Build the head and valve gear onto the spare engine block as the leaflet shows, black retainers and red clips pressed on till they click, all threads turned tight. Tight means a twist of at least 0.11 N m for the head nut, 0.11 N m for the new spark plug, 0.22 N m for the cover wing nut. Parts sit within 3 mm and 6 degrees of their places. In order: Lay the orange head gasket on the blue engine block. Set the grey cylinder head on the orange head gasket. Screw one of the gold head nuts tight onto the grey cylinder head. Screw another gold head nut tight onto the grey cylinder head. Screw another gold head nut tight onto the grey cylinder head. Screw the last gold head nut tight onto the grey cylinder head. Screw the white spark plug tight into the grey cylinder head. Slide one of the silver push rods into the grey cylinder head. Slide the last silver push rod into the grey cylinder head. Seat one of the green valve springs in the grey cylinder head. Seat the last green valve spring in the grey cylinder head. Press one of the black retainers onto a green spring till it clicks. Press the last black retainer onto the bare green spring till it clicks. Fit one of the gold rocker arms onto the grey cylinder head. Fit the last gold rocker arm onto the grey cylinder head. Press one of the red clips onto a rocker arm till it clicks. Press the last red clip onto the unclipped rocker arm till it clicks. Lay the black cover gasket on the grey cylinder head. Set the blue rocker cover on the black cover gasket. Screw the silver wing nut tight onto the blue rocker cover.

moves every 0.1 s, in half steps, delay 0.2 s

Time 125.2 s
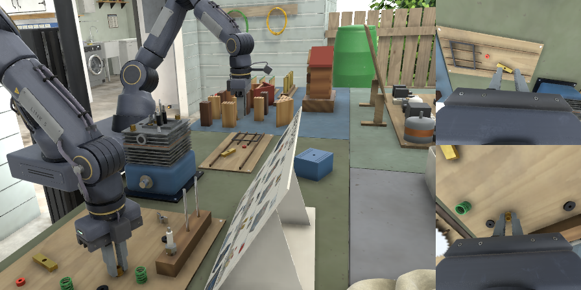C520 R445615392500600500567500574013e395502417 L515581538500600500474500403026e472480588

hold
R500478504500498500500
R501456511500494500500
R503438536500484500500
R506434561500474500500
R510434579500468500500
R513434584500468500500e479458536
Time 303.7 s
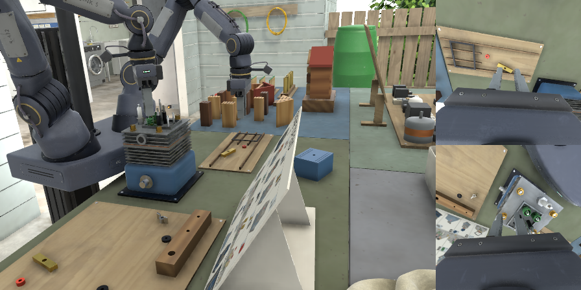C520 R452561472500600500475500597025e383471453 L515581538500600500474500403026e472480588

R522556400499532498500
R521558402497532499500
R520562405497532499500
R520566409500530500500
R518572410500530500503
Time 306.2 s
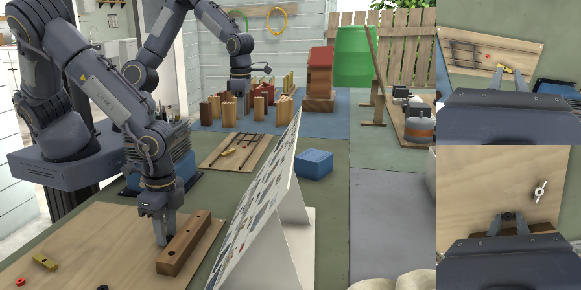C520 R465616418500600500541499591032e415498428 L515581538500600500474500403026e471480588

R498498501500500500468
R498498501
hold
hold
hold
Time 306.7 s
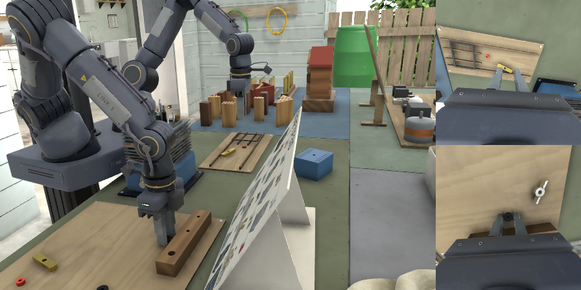C520 R465616418500600500541500591020e415498429 L515581538500600500474500403026e471480588

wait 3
R496476502
R493454508500504500500
R481432526500510500500
R468426546500516500500
R460422561500520500500e444440541
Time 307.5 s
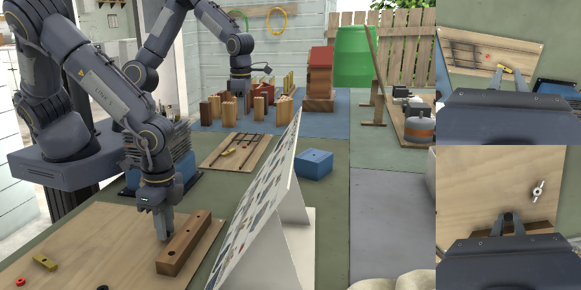C520 R464610420500600500543500590020e411493432 L515581538500600500474500403026e471480588

R458424570500522500500
R460428576501522502500
R464428579501520502500
R469432580501520502500
R471430586502522499500
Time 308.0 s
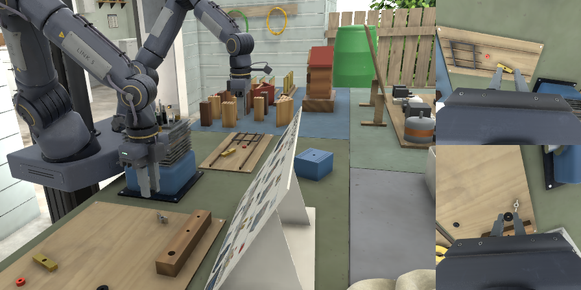C520 R455591436500600499559500581020e396478444 L515581538500600500474500403026e471480588

R476432586502522499500
R480434586501520502500
R485436591501520502500
R489438591500520500500
R495436593502522499500
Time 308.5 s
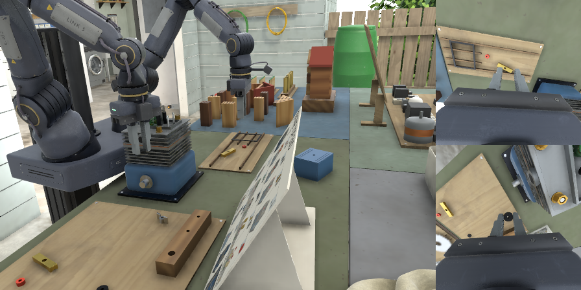C520 R448573458500600499573500569020e382471454 L515581538500600500474500403026e472480588

R499438593503522501500
R505442592503520501500
R511446594500520500500
R517452594500520500500
R520462590500518500500
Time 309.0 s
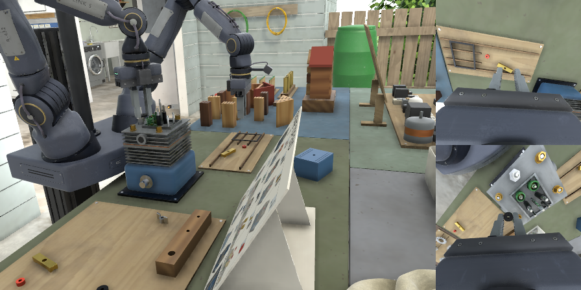C520 R448558482500600500584500554020e380469458 L515581538500600500474500403026e472480588

R513494558502512499500
R506522528502506499500
R501522506
R498510501
hold
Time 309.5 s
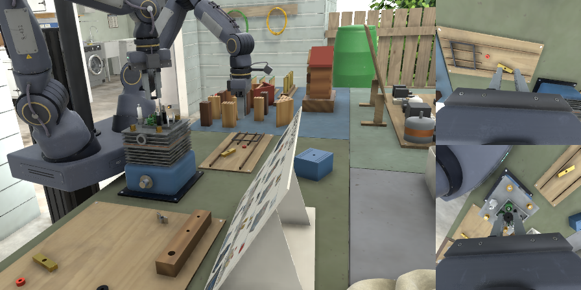C520 R451555498500600500590500543020e388469461 L516581538500600500474500403026e472480588

hold
hold
hold
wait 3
R498512501
R497524499
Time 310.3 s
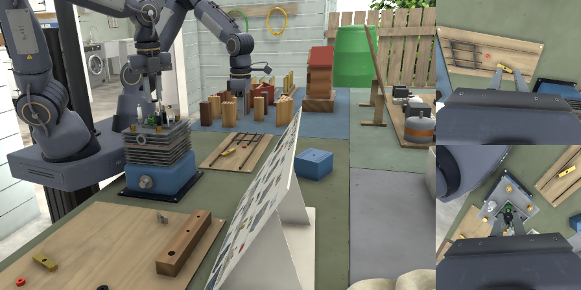C520 R451555498500600500590500544020e388469461 L515581538500600500474500403026e472480588

R497528499
R497526499
R498522501
R498518501
R497510499
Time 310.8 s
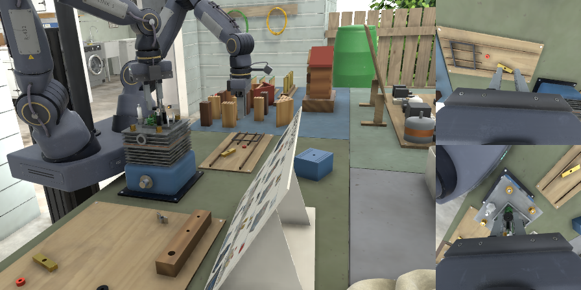C520 R451562498500600500590500544020e391470461 L515581538500600500474500403026e472480588

R497504499
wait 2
R497494499
R497486499
R498478501
R498478501
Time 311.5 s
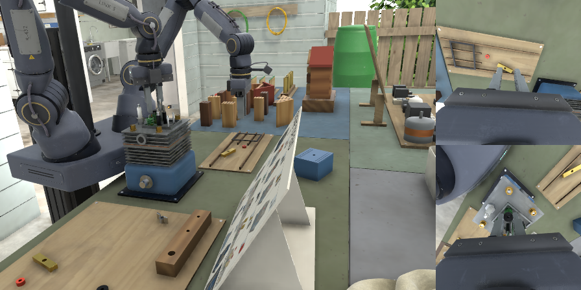C520 R451562498500600500590500543019e391470461 L516581538500600500474500403026e472480588

R498486501
hold
hold
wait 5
R497502499503500503500
R497504499509500505500
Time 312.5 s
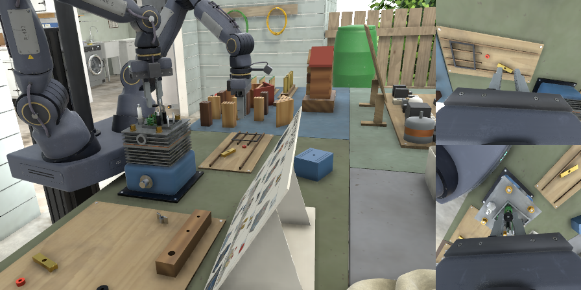C520 R451559498500600500590500544019e389469461 L515581538500600500474500403026e472480588

R497508499511500504500
R497512499509500505500
R496516502505500502500
R498518501
R498512501
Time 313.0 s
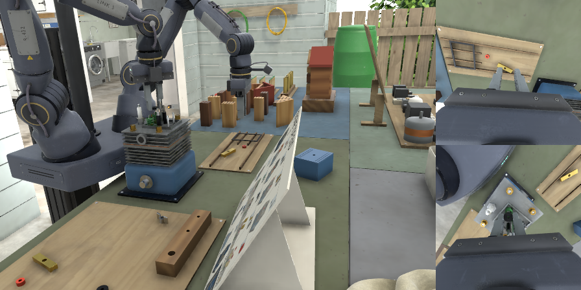C520 R451562498496600507590500544019e391470460 L515581538500600500474500403026e472480588

R497504499500500500500
hold
hold
R498500501500500500510
R498500501500500500507
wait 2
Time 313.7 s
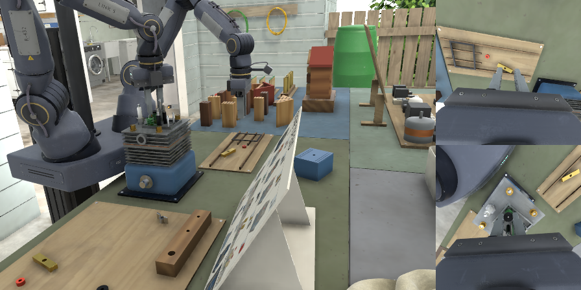C520 R451564498496600507590500543019e392470460 L515581538500600500474500403026e472480588

hold
hold
R498496501497500499500
R498494501494500496500
R497492499491500495500
R497492499489500494500
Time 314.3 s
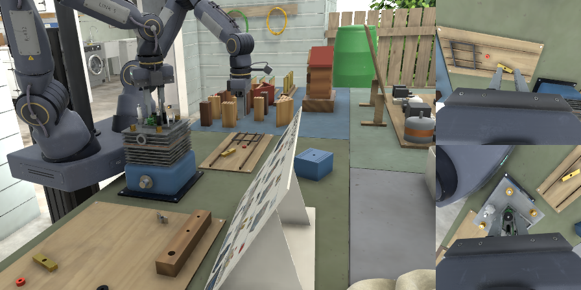C520 R451563498497600506590500543026e392470460 L516581538500600500474500403026e472480588

R498494501491500495500
hold
R497498499
hold
R497498499500500500483
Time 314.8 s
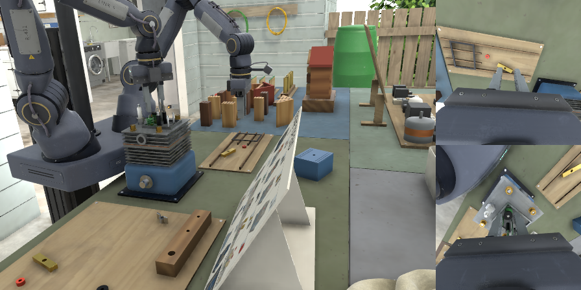C520 R451562498500600500590500543026e391470461 L515581538500600500474500403026e472480588

hold
hold
hold
hold
hold
R498504501
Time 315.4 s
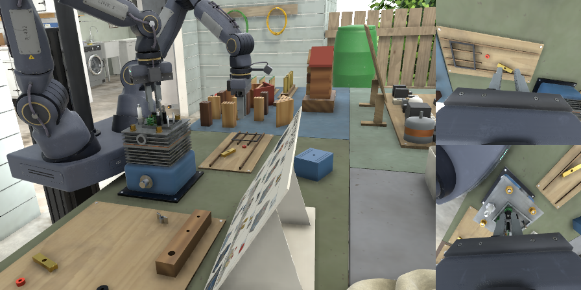C520 R451562498500600500590500543009e391470461 L515581538500600500474500403026e472480588

R496512502
R496518500
R497520499
R497522499
hold
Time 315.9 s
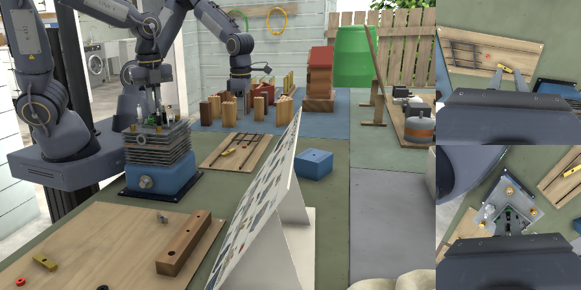C520 R451563498501600500590500544009e391469461 L515581538500600500474500403026e472480588

hold
hold
R497500499
R494478492500498500500
R481466463500492500500
R465470430500486500500
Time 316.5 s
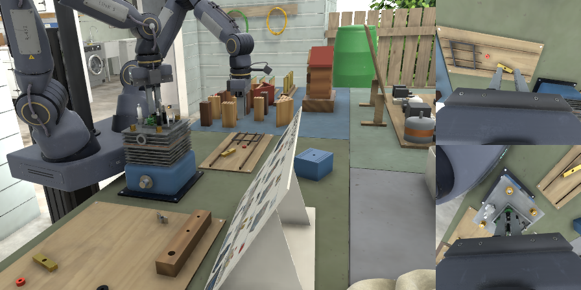C520 R451563497500600500590500544009e390470461 L516582538500600500474500403026e472481588

R458492409500484500500
R461510401500484500500
R466524397500484500500
R469528400500484500505
R473532398498484501500
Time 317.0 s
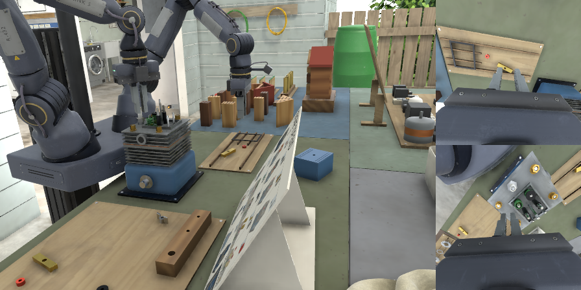C520 R443560477500600500584500555009e373470458 L515581538500600500474500403026e472480588

R476534401498484501509
R479538397498484501500
R482540398499482498505
R484540399499482498500
R487542400498484501503
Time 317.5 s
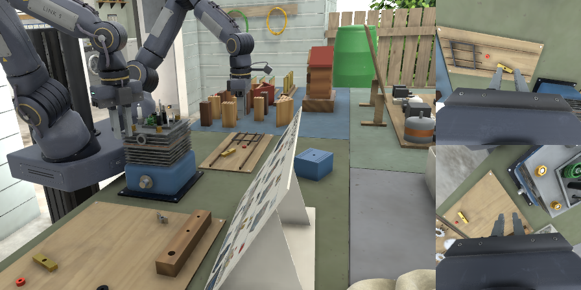C520 R438569451500600500575500566022e371470457 L515581538500600500474500403026e472480588

R492542398498484501500
R496544401498484501504
R497544402497484499500
R498546402499482498500
R504546403499482498500
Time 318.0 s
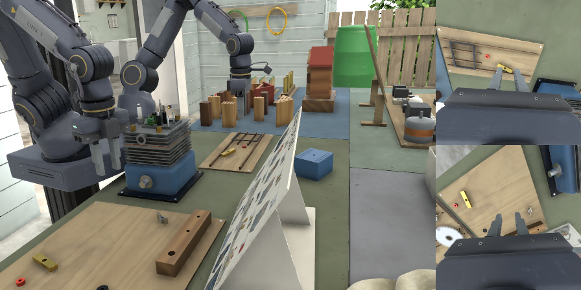C520 R435581424499600500564500577029e382473449 L515581538500600500474500403026e472480588

R507548402498484501500
R510548403498484501500e539546436
R512548406499484498503
R513550408499484498500
R516550415497484499500
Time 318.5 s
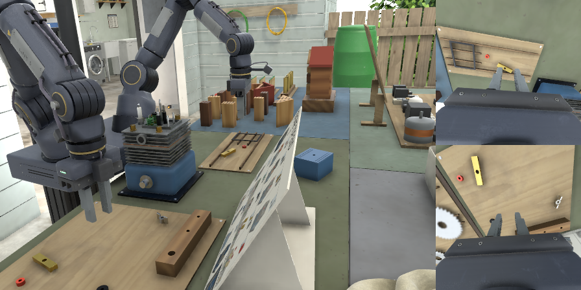C520 R437594399499600501552500586029e392484433 L515581538500600500474500403026e472480588

R516544435497486499500
R514536454499490498500
R509522476
R504512494
R501504502
